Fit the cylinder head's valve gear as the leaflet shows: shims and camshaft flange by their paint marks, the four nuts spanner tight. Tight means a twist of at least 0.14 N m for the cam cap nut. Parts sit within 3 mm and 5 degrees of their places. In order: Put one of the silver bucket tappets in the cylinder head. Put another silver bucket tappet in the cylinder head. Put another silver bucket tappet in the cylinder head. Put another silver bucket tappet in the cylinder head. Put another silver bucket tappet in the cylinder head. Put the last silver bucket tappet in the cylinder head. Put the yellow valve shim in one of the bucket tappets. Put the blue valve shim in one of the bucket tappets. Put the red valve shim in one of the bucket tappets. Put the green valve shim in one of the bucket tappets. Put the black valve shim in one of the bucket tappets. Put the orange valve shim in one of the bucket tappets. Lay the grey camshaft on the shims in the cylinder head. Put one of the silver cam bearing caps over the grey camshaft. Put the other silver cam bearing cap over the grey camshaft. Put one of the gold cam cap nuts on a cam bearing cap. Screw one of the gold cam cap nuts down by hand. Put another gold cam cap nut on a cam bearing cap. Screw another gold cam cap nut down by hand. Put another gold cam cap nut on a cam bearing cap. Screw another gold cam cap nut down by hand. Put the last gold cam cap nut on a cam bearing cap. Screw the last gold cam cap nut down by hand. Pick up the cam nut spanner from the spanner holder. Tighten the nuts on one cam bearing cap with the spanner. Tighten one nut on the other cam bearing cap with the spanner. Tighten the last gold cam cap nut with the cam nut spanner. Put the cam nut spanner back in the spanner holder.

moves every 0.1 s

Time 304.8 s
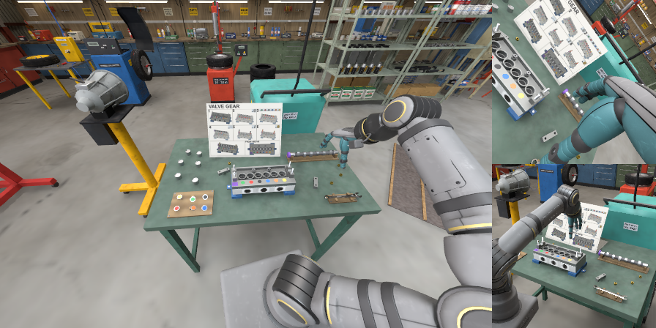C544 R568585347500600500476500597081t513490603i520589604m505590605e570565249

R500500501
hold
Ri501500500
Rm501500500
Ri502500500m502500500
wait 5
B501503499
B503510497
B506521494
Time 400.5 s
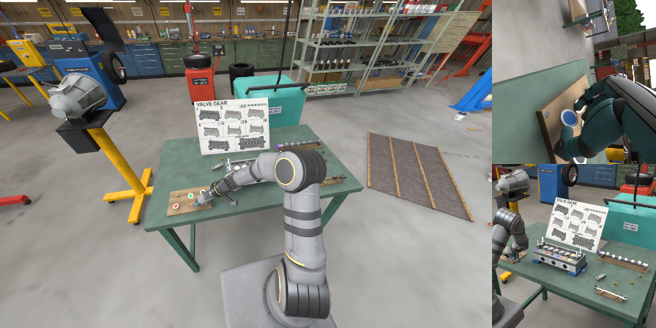C544 R452660352469588536413489453015t514520590i514559591m505537562e529565311

Ri501495500
Rt501502500i501495500
Rt501502500i500495500
Rt501500500i499500500
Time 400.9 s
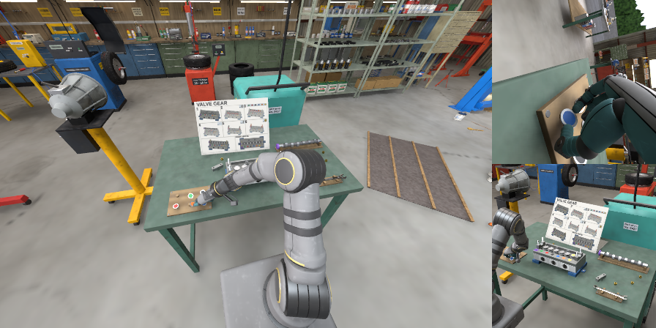C544 R452660352469588536413489453012t514521590i515554592m505537562e529566311

Rt500501500i500498499
Rt500503499i501497498m500500497
hold
Rt500503499i501495499
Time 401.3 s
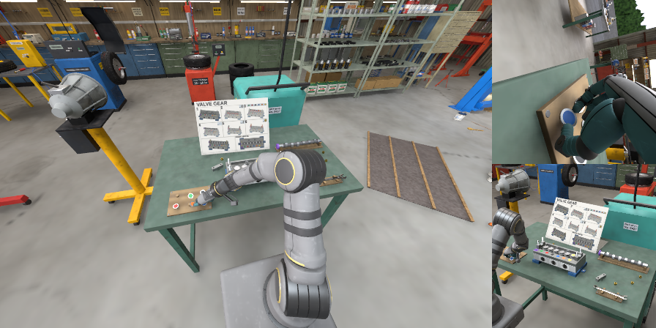C544 R452660352469588536413489453011t514522590i515554591m505537559e529565311

Rt500504499m500500497
R500499501t500504498i501494498
R502492502500501500500t500505498m500500497
R505482504499504499500
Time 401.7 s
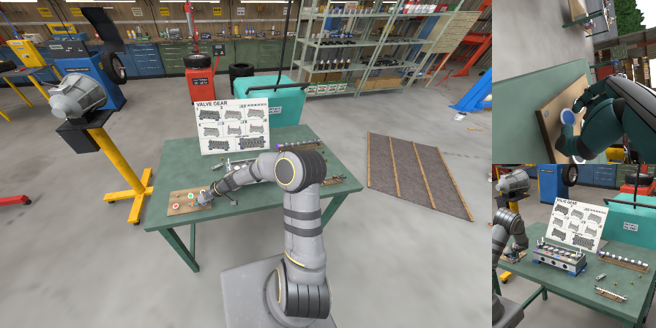C544 R452659352470588536412489453011t514522591i515554592m505537556e529565311

R515471510497511498500i501493497m500500498
R526463517495519497500
R536457525492527496500m500500498
R543453529490532495500
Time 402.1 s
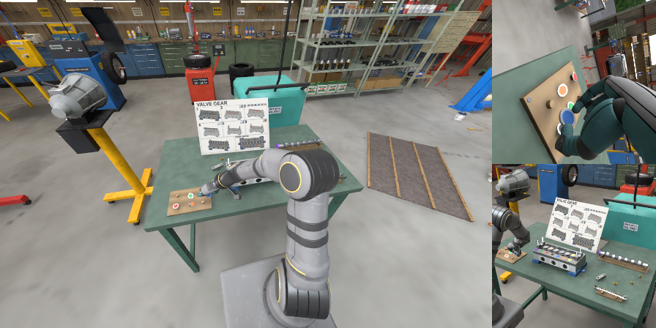C544 R460649357480591536405490472011t514522591i515554592m505537554e529559303

R546451532490533496500
R549450534490533496500
R552454536489533498500
R554458538488535498500
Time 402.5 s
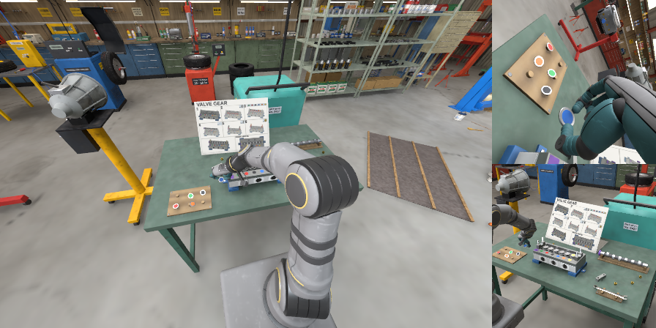C544 R475634367495595530401492507010t514523591i515554592m505537554e529553291

R556467539487537500500m500501499
R558475540487539500500
R561487542488539501500t500504499i500496499
R562497543488538502500
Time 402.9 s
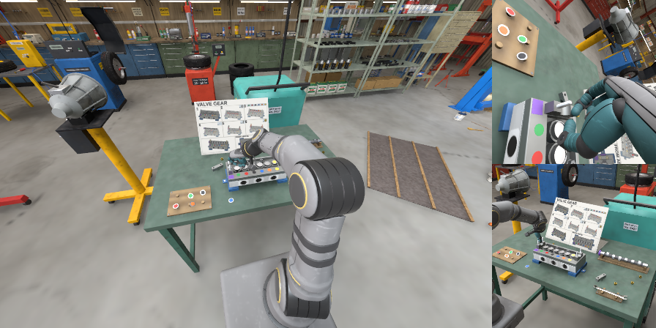C544 R493627379504598517411495546002t514528589i516547589m505538553e530553290

R554505537490532503500t500501502i500499503m500499510
R537506524t500502502i500498503
R519504512497511501500t500503501i500497501
Rt500505500i500496500
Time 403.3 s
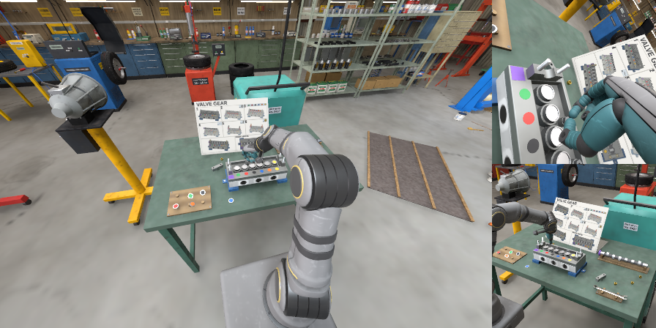C544 R505628386504600509424498565000t514530591i516544592m505537562e531554294

Rt500505500
Rt500504500
Rt500504500
R499499498500499500500t500499499i500499499
R494495492499495500500t500494501i499505500
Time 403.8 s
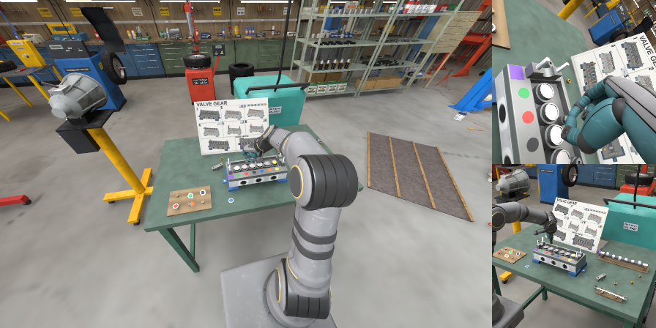C544 R505628386505600509424498566000t514534591i516543592m505537563e531554294

R488492484499490501500t499488499i498515500
R480490473498484501500t499486499i498517499
R475494466497479501500t499488499i498514499
R472504462496473501500t500492500
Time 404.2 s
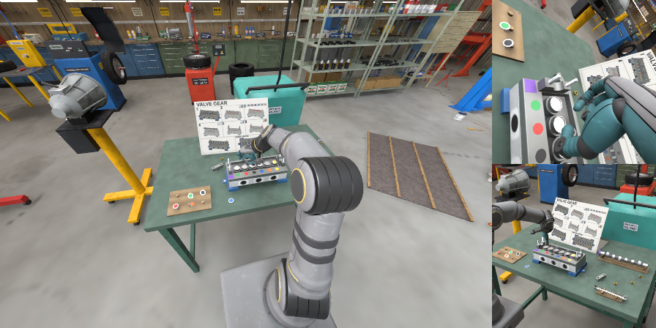C544 R500626380503600508416498555016t513520590i514560591m505537563e531553291

R471517461495468501500
R472532462495467501500i500501500
R473543464495468501500
R475549466496473500500
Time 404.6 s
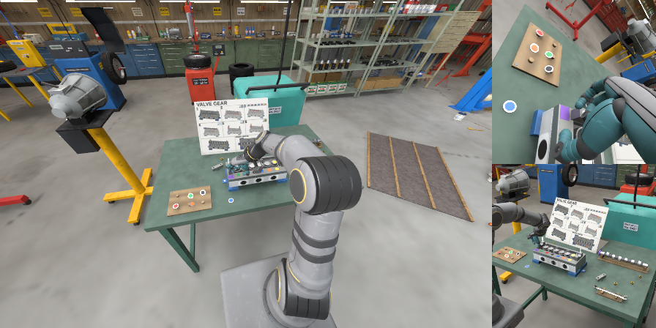C544 R491633368501600504403500525022t514516590i514563591m505537563e531554293

R477548470497477500500
R482543475498482500500
R486536480498486500500
R490526486498490500500
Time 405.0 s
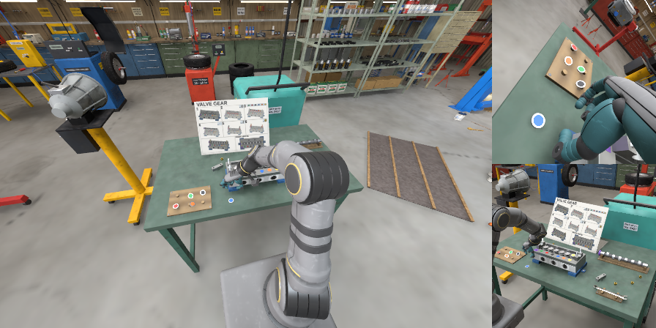C544 R485647359500600501400500503022t514516591i514563591m505537563e531557299

R493518491499493500500
hold
R499504498500497500500
hold
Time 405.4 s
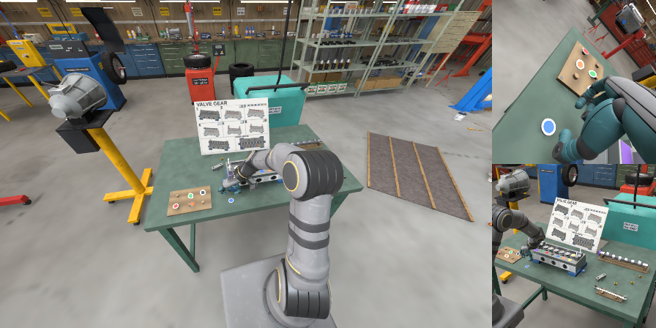C544 R483652357500600500400500497022t514516591i514563591m505537563e530558302

hold
hold
R500508501
R500517501500501501500
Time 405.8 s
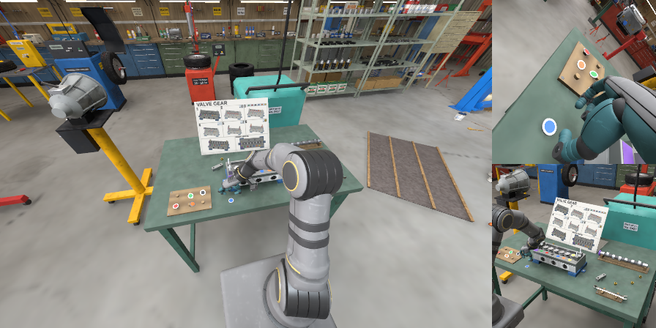C544 R483652357500600500400500496022t514516591i514563591m505537563e530559302

R500526501
R501530501
R500528500500500501500
R500523500t500503500i500497500
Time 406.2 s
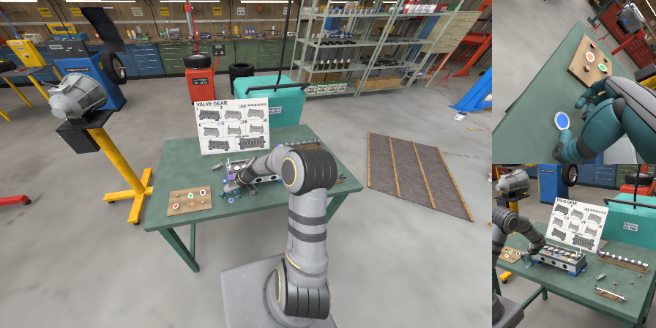C544 R483661357499600500400499497022t514516591i514563591m505537563e531562307

R500515500t501505500i501495500
Ri501495500
Ri500495500
Rt500502500i500495500
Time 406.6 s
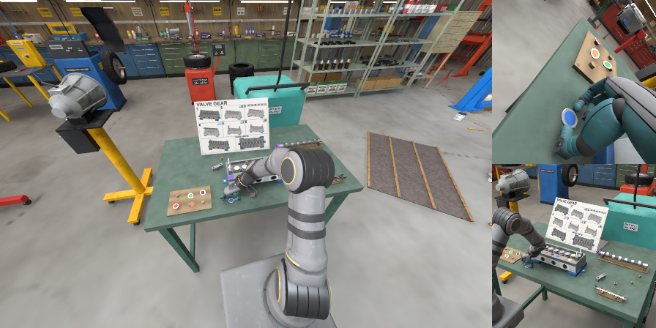C544 R483664357499600500400499496014t514521591i514557592m505537563e532564309

Rt500502500i501495500
Rt500503500i501495500
Rt500500499i500499500
R501501500t500501499i500498499m500500499
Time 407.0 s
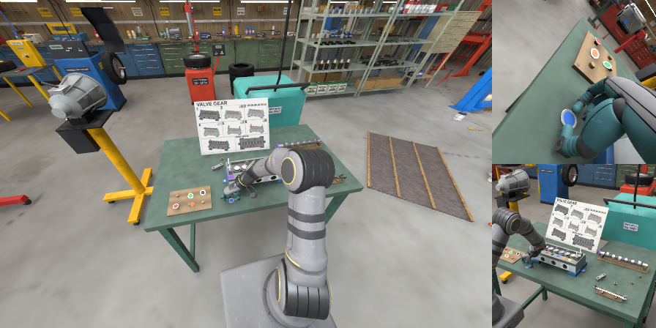C544 R483664357499600500400499497012t514521591i515554592m505537563e532564309

Rt500503499i500497498m500500497
Rt500503499
Rt501504498i501495498m500500497
Rt500504499i501494498m500500497
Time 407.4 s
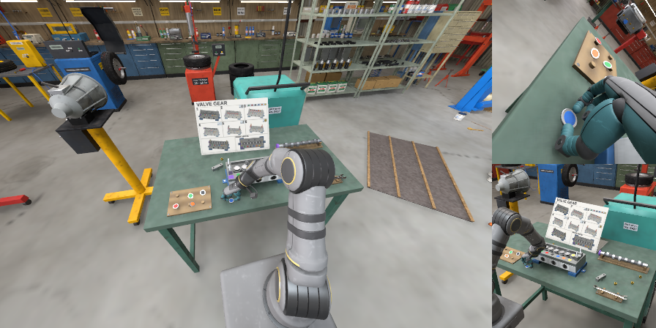C544 R483664357499600500400499497011t514522590i515554592m505537559e532564309

R500499501t500505498
R500490501500501500500m500500497
R501478502500504500500
R504461505500511500500
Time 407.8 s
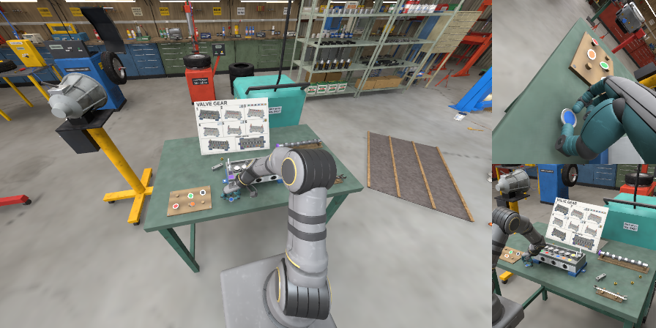C544 R483662357499600500400499498011t514523591i514554592m505537556e532563308

R509447509500518500500i501493497m500500498
R514439515500527500500
R520437521499533500500
R529444531499536500500m500501498
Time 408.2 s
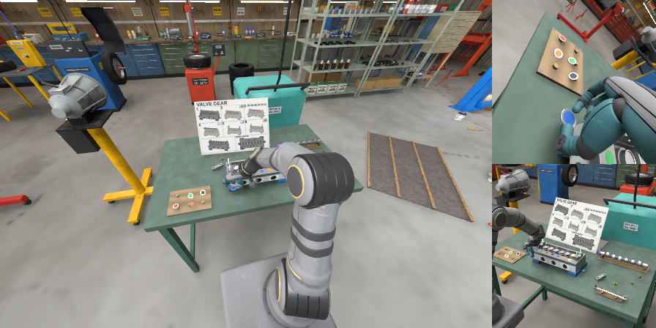C544 R487643362499600500403499525011t514523591i514554592m505537554e531555296

R538455540499537500500
R545470548500534500500
R550482553500531500500
R551492554500526499500
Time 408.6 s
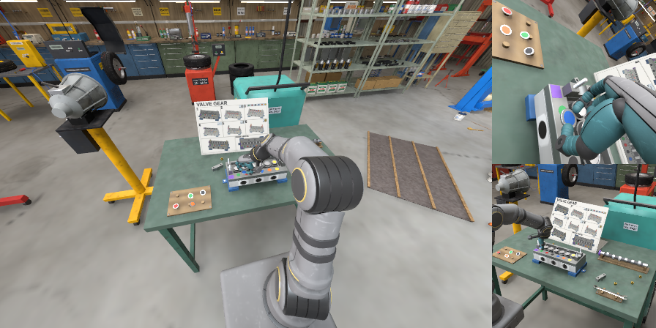C544 R500634376499600500418499558011t514523591i514554592m505538553e532554292

R550497553500523499500
R545501548500521499500
R539503541501521499500
R529505531501520500500
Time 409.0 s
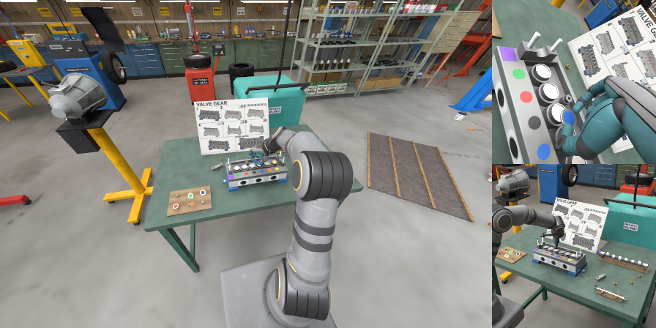C544 R514634390500600499434500575011t514523591i514554592m505538553e534557300

R520506521501519500500
R511509512500515500500
R506511506500510500500
R502510503
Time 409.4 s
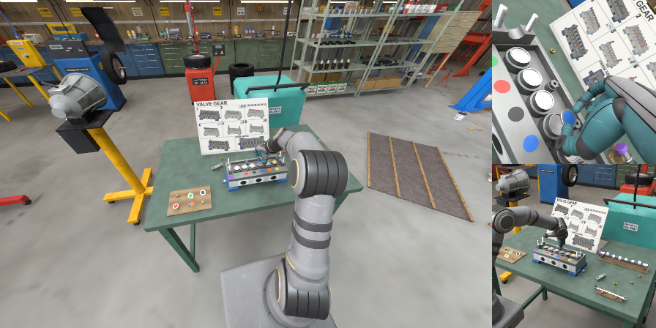C544 R517636394500600500445500584011t514523591i514554592m505538553e533559302

R502507501
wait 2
R500500500
hold
R500500500
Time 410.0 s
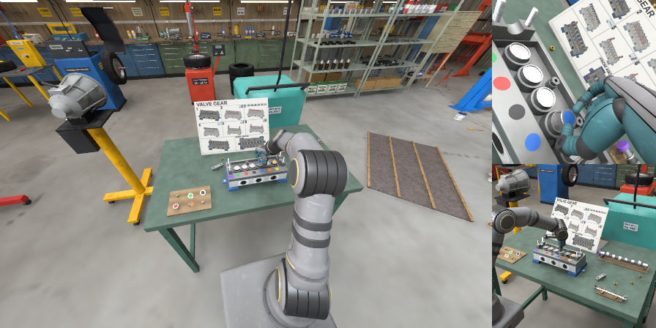C544 R518638394500600500447500585011t514523591i514554592m505538553e534559303

R500504501502500500500
R500509501504500500500
R500511501
R500511501
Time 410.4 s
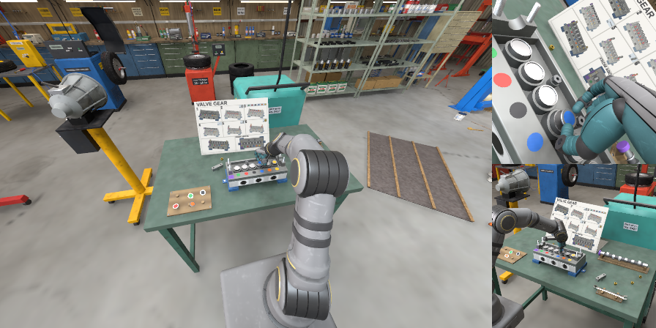C544 R518640395500600503447497585011t514523591i514554592m505538553e534559303

R500509501
R500508501t500503499i501495498
Rt500501499i500498499
Rt500499500i500501500
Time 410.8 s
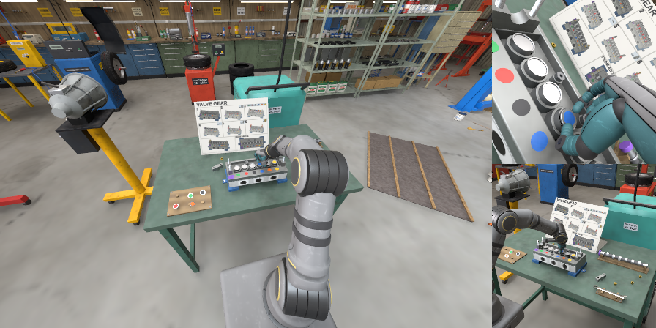C544 R518642395500600503447497585011t514523591i514554592m505538553e535560304

Rt500498500i500502500
Rt500497500i500503500
Rt500497500
Rt499495501i499507500m500500501
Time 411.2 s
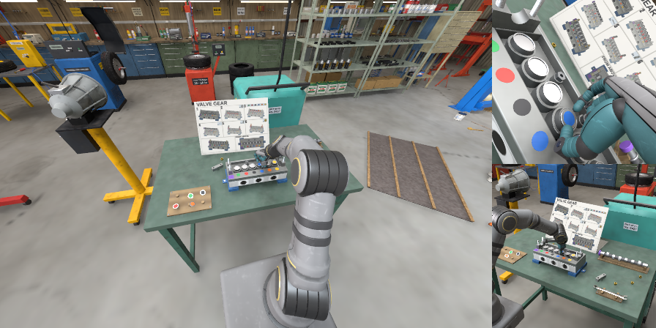C544 R518642395500600503447497585015t514520590i515557592m505538553e535560304

Rt499495500i499505500m500499505
Ri499503500
Rt501500500m500500505
Rt500502500i500499500m500500505
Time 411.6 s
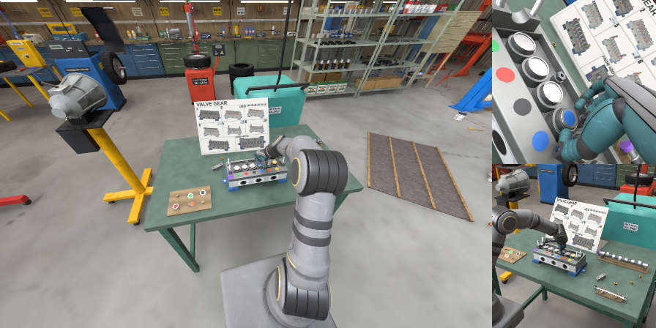C544 R518643395500600503447497585020t514517590i514561592m505537558e535560304

Rt500502500
Rm500499503
hold
Rm500500501
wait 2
R497490498500501500500t500497500i500503500
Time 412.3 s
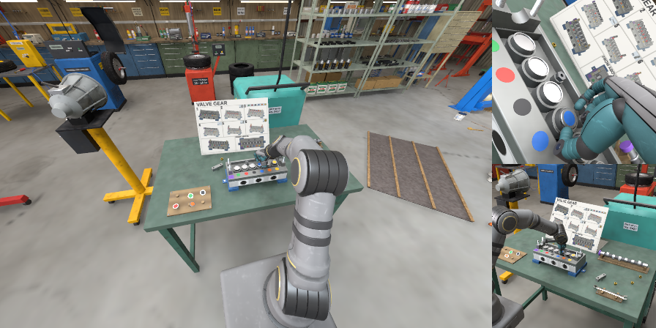C544 R518643395500600503447497585018t514518590i514561592m505537562e535560304

R491481495500503500500
R477470488500508500500
R462465481500513500500
R449464475499518500500
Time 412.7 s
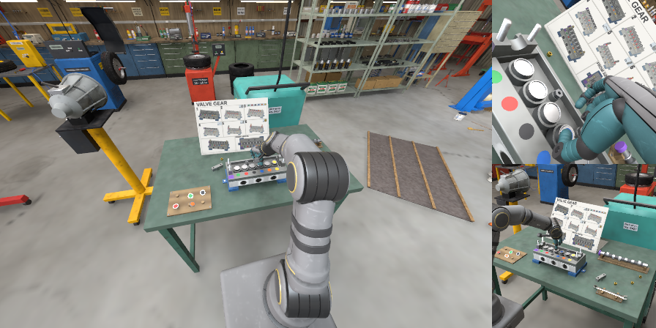C544 R510634391500600503454497589022t514516590i514563592m505537562e531556298

R442466471499521500500
R438472469499521500500
R435478467500521500500
R433484467500520500500
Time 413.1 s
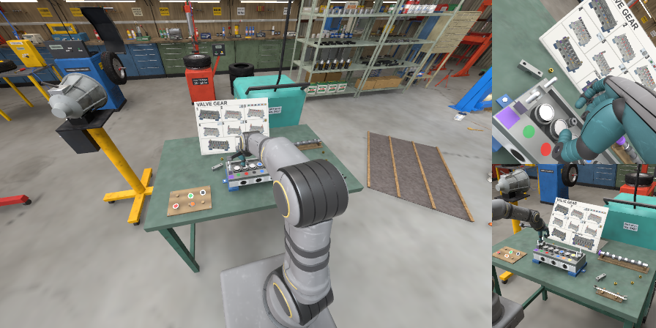C544 R492626382501600502474498597022t514515590i514563592m505537562e523552287

R432490466500520500500
R432496467500520500500
R432502466500521501500
R432509466500522501500
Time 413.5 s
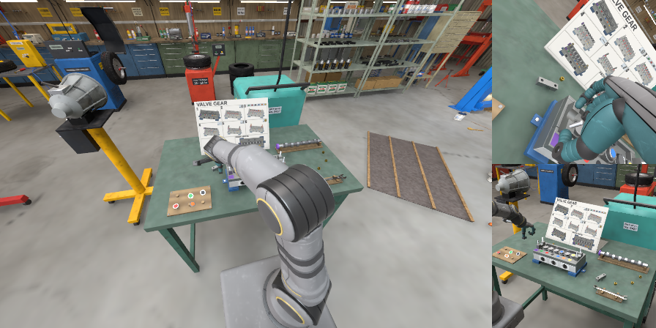C544 R471625371501600501495499600022t514515590i514563592m505537562e517552283

R433514467500522501500
R434521467500521500500
R436526468500521500500
R438531468500520500500
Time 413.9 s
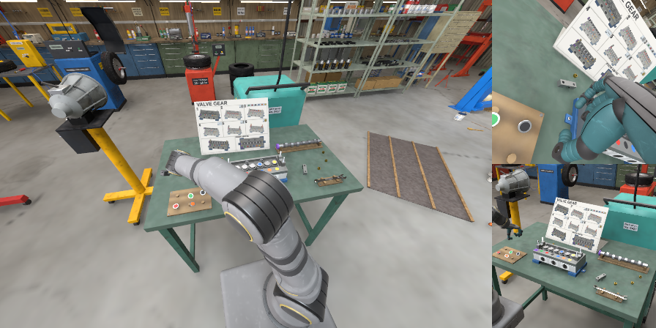C544 R451631361501600500517499599022t514515590i514563592m505537562e505557284

R440534469500519501500
R442537470500518501500
R446537472500518501500
R453534476500516501500
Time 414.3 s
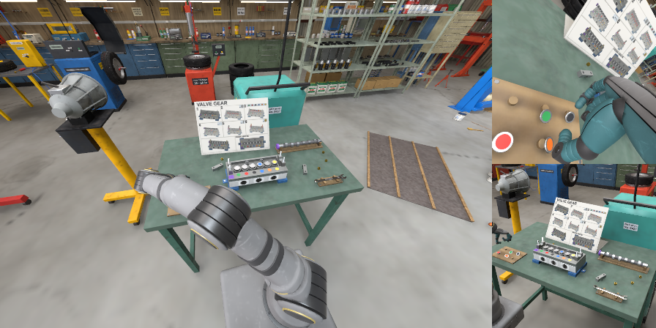C544 R435641353501600500534499594022t514515590i514563592m505537562e489567285

R461529480500513501500
R472521485500510501500
R481514490
R489508494500504500500
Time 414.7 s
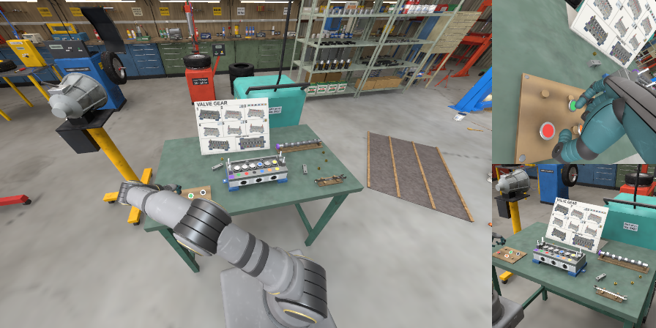C544 R424649347500600500546500589022t514515590i514563592m505537562e480578286

hold
hold
hold
hold
R502506500
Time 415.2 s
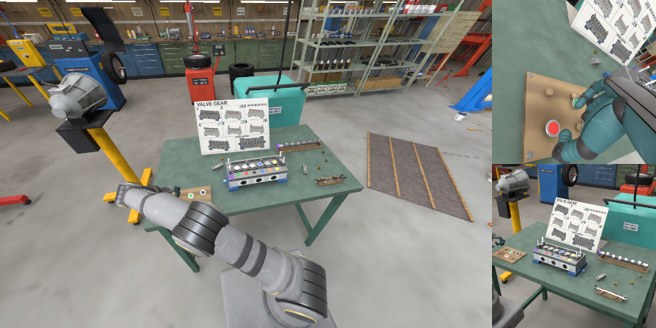C544 R423650347501600500547499588022t514515590i514563592m505537562e479580286

R503514499
R504522498
R504526499
R503524499
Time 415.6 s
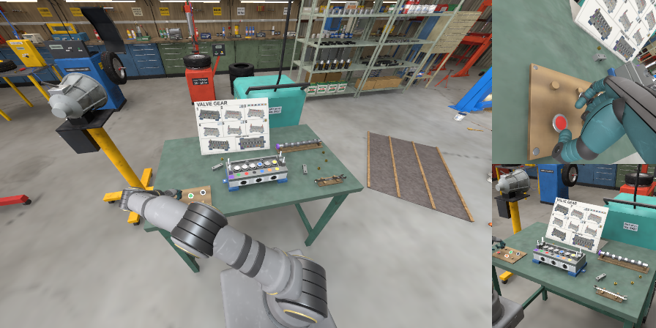C544 R424656346501600500547499588022t514515590i514563592m505537562e478581286

R502519500t500503500i500497500
R501512500t500505500i500495500
R501507501i500495500
Ri501495500
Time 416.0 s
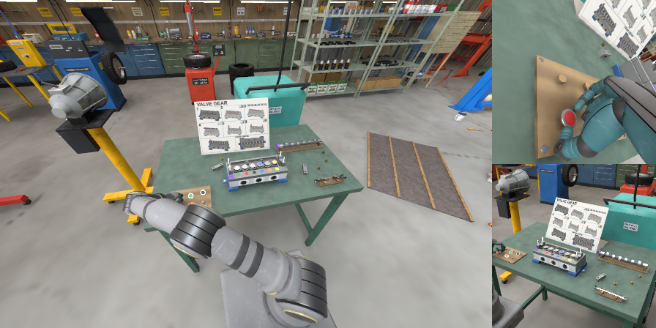C544 R424660346501600500547499588016t514519590i514559592m505537562e477583286

Rt501502500i501495500
Rt501502500i501495500
R501500500t500502500i500495500
Rt500501500i500499500
Rt500501499i500498499m500500499
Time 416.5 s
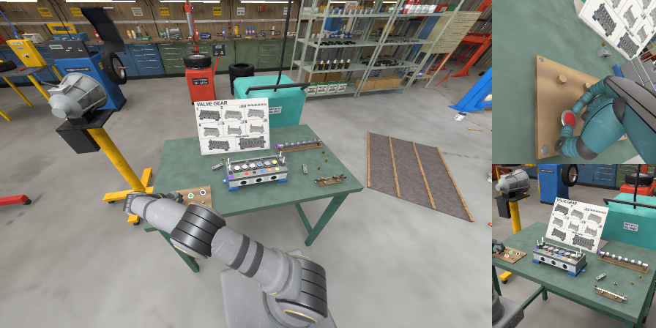C544 R424660346501600500547499588012t514521591i515554592m505537562e477583286

Rt500503499i501497498m500500497
hold
Rt500504498i501495498m500500497
Rt500504498i500494498m500500497
R501498501t500505498i501493498
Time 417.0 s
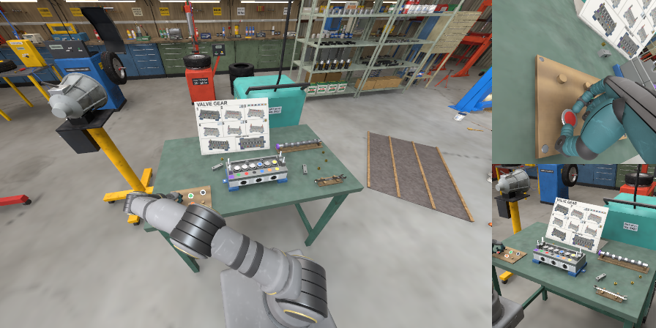C544 R424660346501600500547499588011t514522591i515554592m505537559e477583286

R503489502m500500497
R507477504500499500500
R516461510500497500500
R526449515500495500500i501493497m500500498
